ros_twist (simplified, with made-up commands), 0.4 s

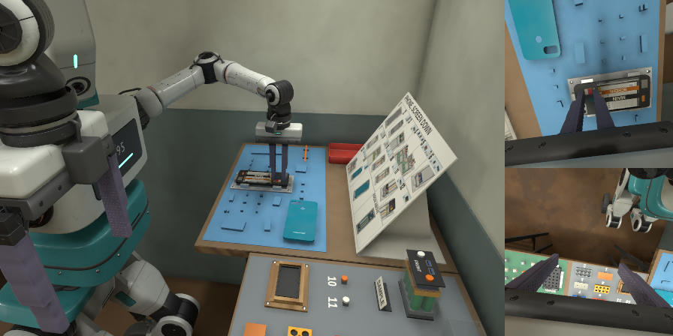R 292 -330 285, 0 0 -100, 0 100 0, 128. L 458 311 37, 0 0 -100, -100 4 0, 19. Base. Camera 522 -582 568, -14 86 -49, 99 14 -3

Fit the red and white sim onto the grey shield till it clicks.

right_twist: {linear: {x: 0.000, y: 0.000, z: 0.000}, angular: {x: 0.00, y: 0.00, z: 0.00}}
right_gripper: {position: 0.128}
left_twist: {linear: {x: -0.002, y: -0.018, z: 0.005}, angular: {x: 0.00, y: 0.00, z: 0.00}}
left_gripper: {position: 0.016}
cmd_vel: {linear: {x: 0.000, y: 0.000}, angular: {z: 0.000}}
